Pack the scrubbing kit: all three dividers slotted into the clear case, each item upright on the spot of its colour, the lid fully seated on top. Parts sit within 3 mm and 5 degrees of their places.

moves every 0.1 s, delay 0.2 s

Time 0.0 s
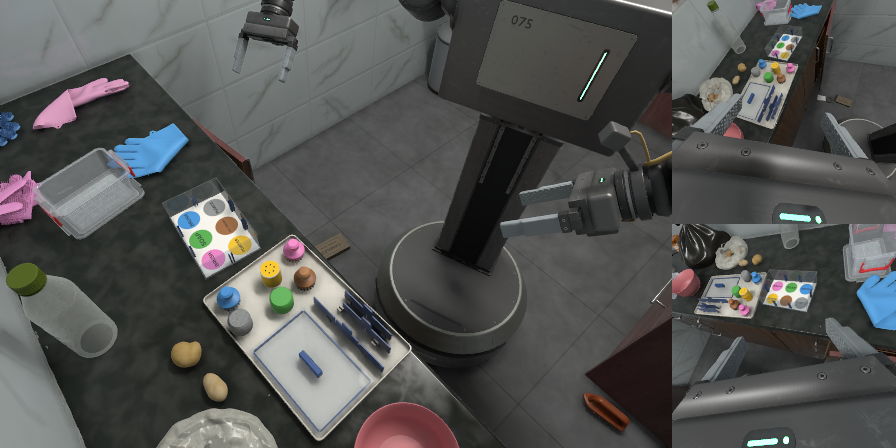C554 R458650461472562427411510544110e505555536 L565627347423559524554538575110e668609304

hold
R500499500 L500501500
Re503500499 L500505500e500505500
Re507501498 L500510500e500510500
Re510503497 L500514500e500514500
Re513504496 L500516500e500517500
Re514504495 L501519500e500519500
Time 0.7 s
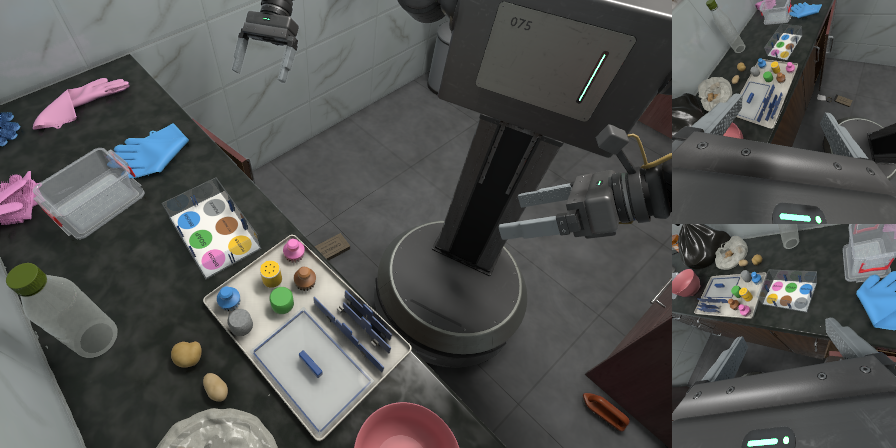C554 R458650461472562427411510544110e507556535 L565629347423559524554538575110e668612304

Re514505495 L501520500e500520500
Re513505495 L500519500e500520500
R500500500e512506496 L500517500e500518500
Re510506496 L500515500e500515500
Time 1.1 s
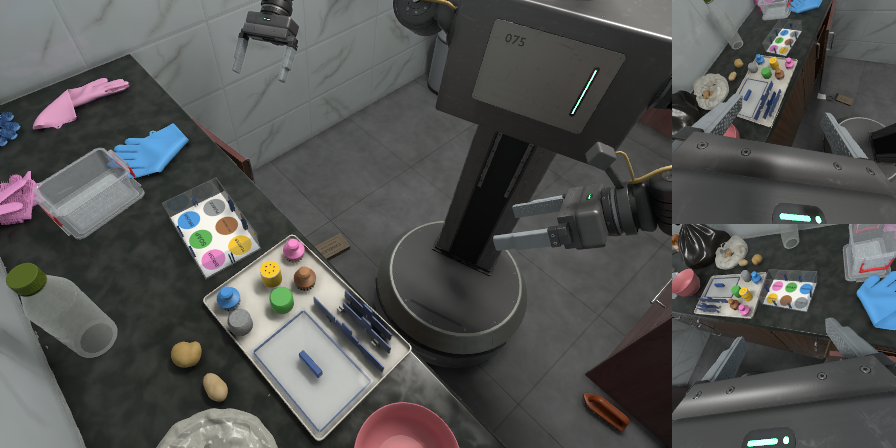C554 R458650461471562427411510544110e513557533 L565637347423559524554538575110e668620304

L500511500e500512500
R500500500 L500506500e500506500
hold
hold
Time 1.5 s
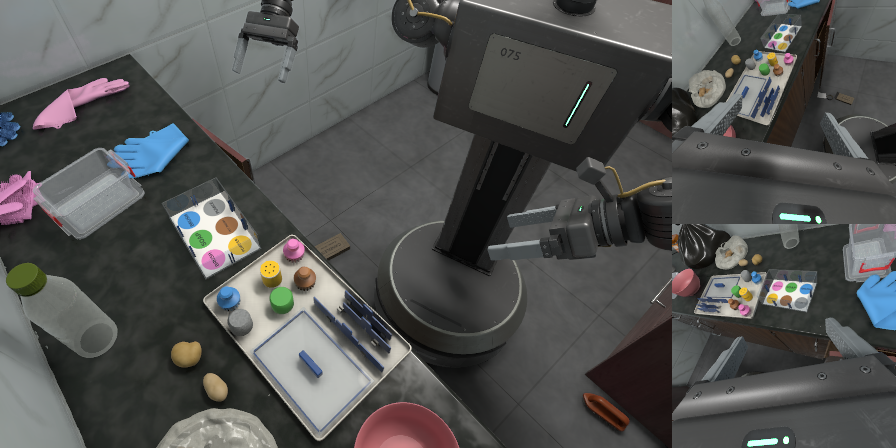C554 R458650461471562427411510544110e516559532 L565642347423559525554538575110e668625304

hold
hold
R500502499
R499506497500499499500
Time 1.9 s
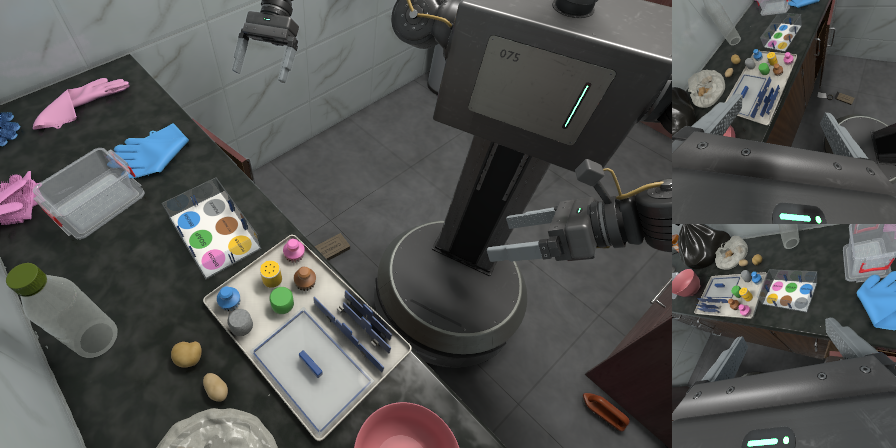C554 R458650461472562427411510544110e516559532 L565643347423559524554538575110e668625304

R497510495500498499500e489511504
R496514492500496498500e485517506
R495518489499495498500e480522507
R495521486499495497500e475525506
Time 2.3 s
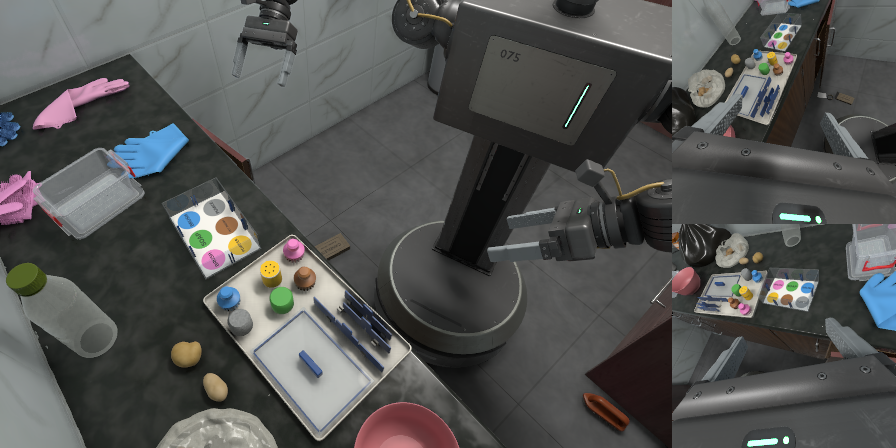C554 R457654459474562426410511541110e512563534 L565643347423559525554538575110e668625304

R495524482500494497500e471528505
R496527477500493497500e468533503
R496529473499492498500e465537500
R497531467499491498500e462542497
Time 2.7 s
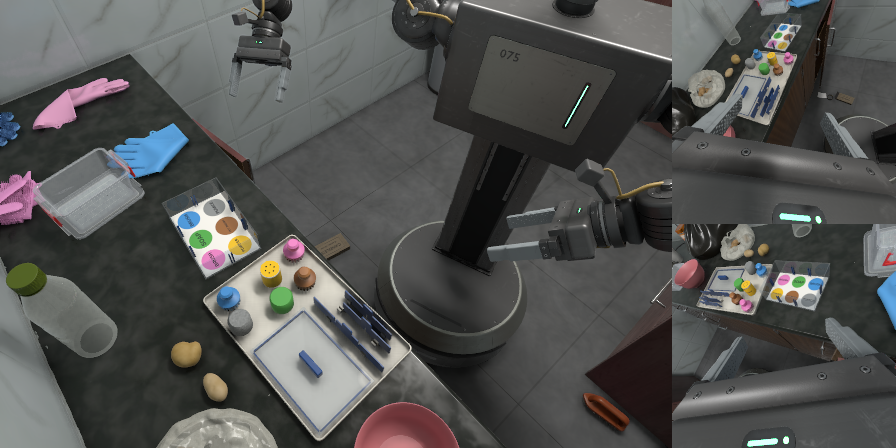C554 R455663452483563424407515533110e501574536 L565643347423559524554538575110e668625304

R497531462499489498500e460545492
R499531455499488498500e458548487
R502530450499488498500e458550481
R505526445499487499500e459550475
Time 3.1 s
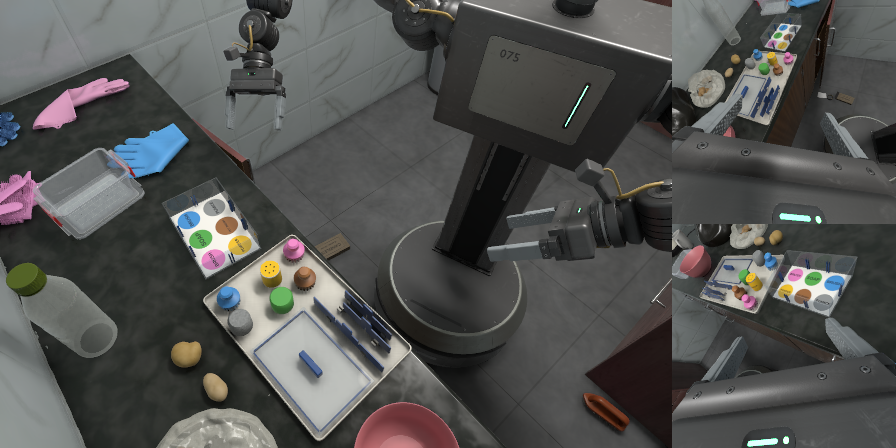C554 R454675438496561421404519519110e485591533 L565643347423559524554538575110e668625304

R508524441498487499500e460549467
R511521436498486500500e462550462
R515517433498486500500
R519512431498485501500
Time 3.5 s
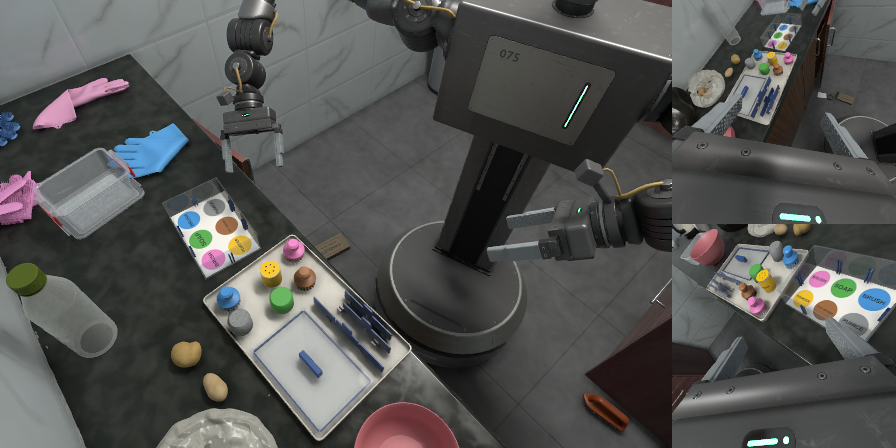C554 R456685415512559420402521501110e469611521 L565643347423559524554538575110e668625304

R524508430498485501500
R528503430498485502500
R531500431497485503500e481532437
R534497434497485504500e485523434
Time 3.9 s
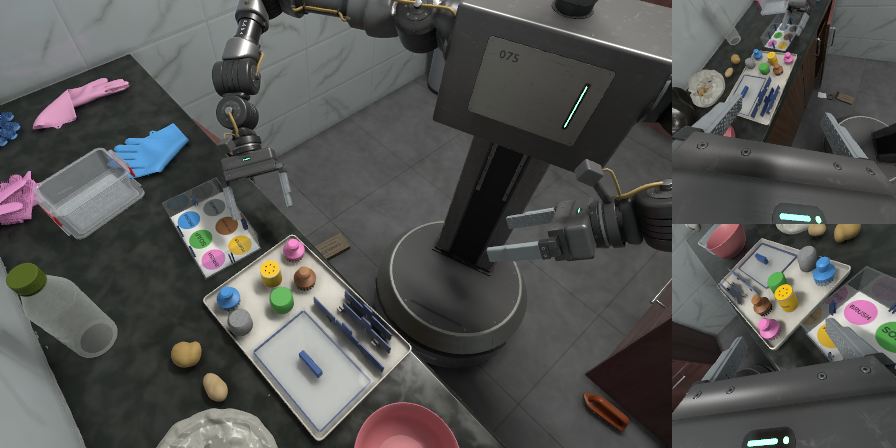C554 R464689387527557423404519480110e457628500 L565643347423559524554538575110e668625304

R538494437497484505500e490520434
R539491442498485505500
R541489445498486504500
R540488451498487504500
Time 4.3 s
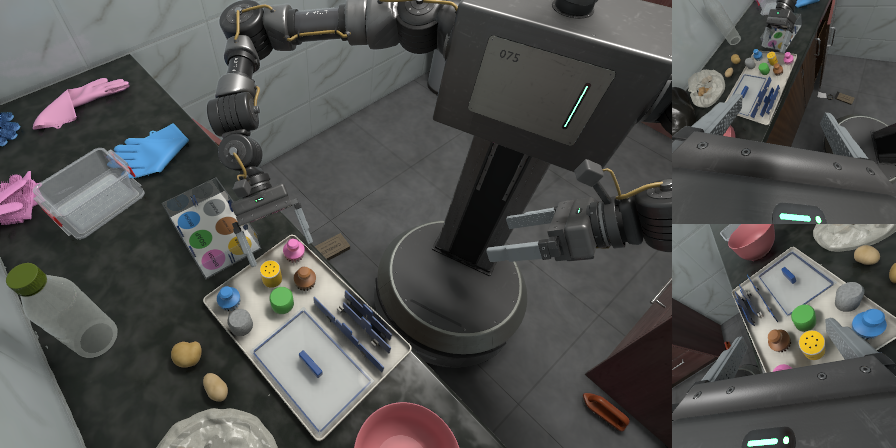C554 R478687362540557428409512460110e452637474 L565643347423559524554538575110e668625304

R540487457498488504500
R538486463498488505500e507504450
R536486468498489504500
R532487473498491504500
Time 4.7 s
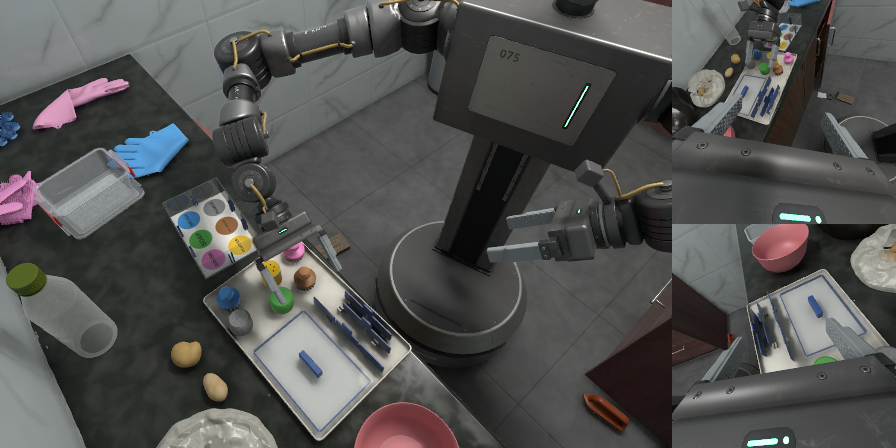C554 R493682344549558434417506444110e453639452 L565643347423559524554538575110e668625304

R528489478498493503500
R524491483499494503500e508499473
R518493487499495502500e507501479
R512495491499496501500
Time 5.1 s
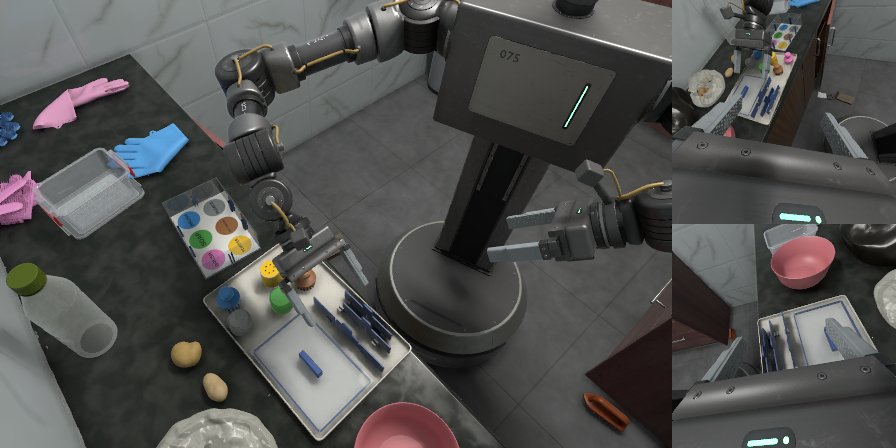C554 R504678334553559439424501435110e456639438 L565643347423559524554538575110e668625304

R507497496
hold
hold
hold
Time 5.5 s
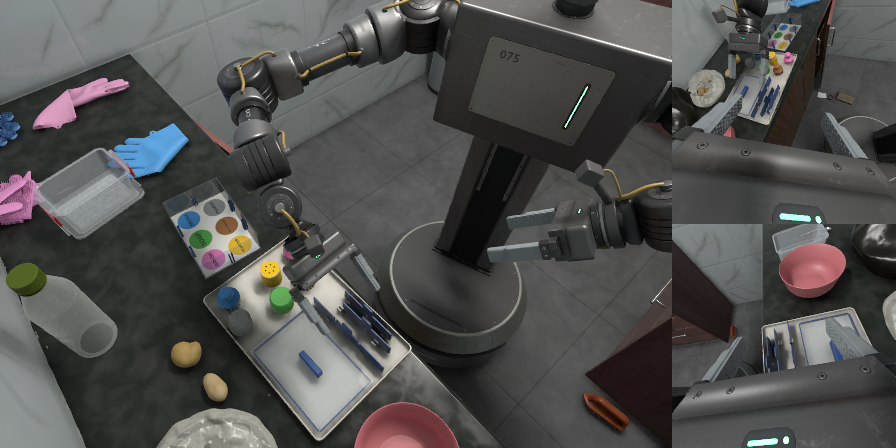C554 R508676332555559440426500433110e457639434 L565643347423559524554538575110e668625304

hold
R499510501500500500460
R498522502500500501460
R497535503501500501460
R497538503500500500460
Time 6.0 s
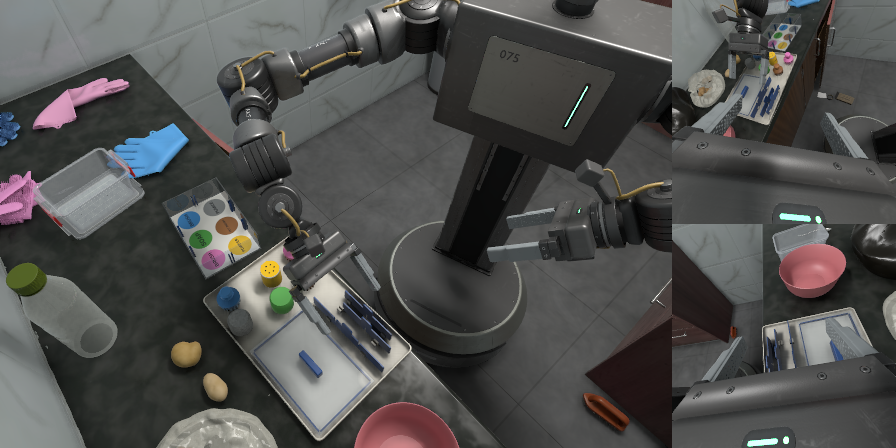C554 R508679332555559440426500432100e458641435 L565643347423559524554538575110e668625304

R498532502500500500460
R499522501500500500460
R500511500500500500472
R501506500
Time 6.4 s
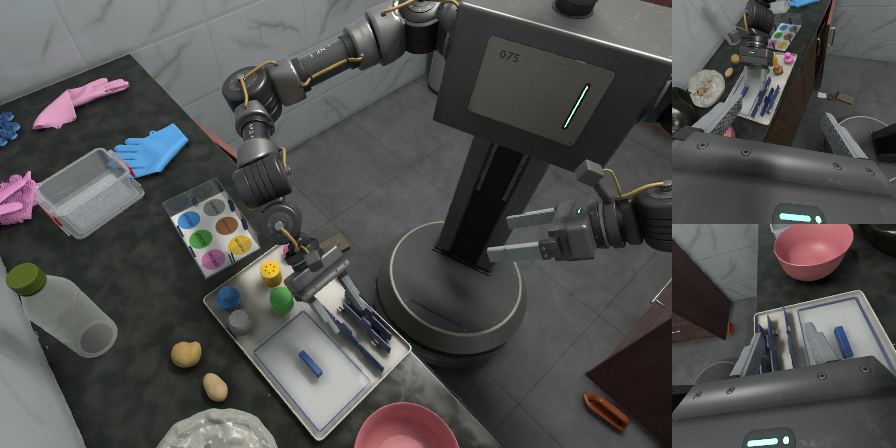C554 R506692333554559440426500432043e459647436 L565643347423559524554538575110e668625304

hold
hold
hold
R502504498
